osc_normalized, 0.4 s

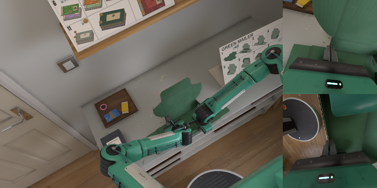R 447 -52 40, -1 1 -100, 100 3 -1, 3. L 560 83 53, 70 1 -71, 2 -100 0, 2. Base. Camera 181 282 1186, 48 -12 -87, -47 -87 -14

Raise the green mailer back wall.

[0.031, 0.002, 0.003, -0.003, 0.023, -0.004, 1.00, -0.051, -0.001, -0.014, 0.016, -0.172, 0.006, 0.99, 0.000, 0.000, 0.000]
